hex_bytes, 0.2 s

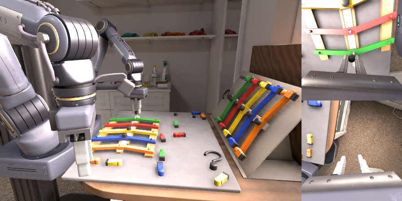R -129 205 297, 0 100 0, 23 0 -97, 34. L -78 297 857, 0 100 0, -93 0 37, 18. Base. Camera 1190, -1 27 96, 100 2 0

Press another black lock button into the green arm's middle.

800800800800800800B1982C84383E800800800FFF800800800
